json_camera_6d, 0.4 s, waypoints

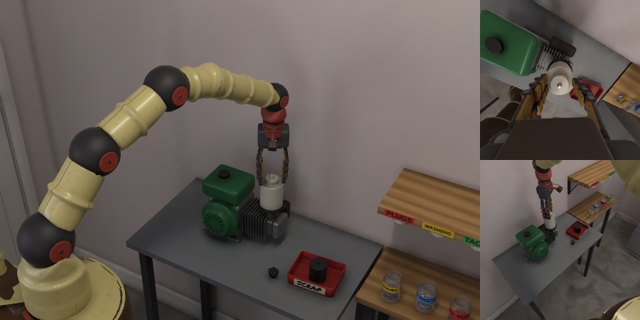R 99 50 2051, 1 82 57, 100 1 -3, 56. Camera 1483, -1 -82 -57
{"arm": {"position": [0.099, 0.050, 2.051], "rotation": [0.031, -0.570, 0.821, 0.999, 0.012, -0.029], "gripper": 0.056}}

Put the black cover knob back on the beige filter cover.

{"arm": {"position": [0.099, 0.025, 2.028], "rotation": [0.027, -0.569, 0.822, 1.000, 0.010, -0.025], "gripper": 0.056}}
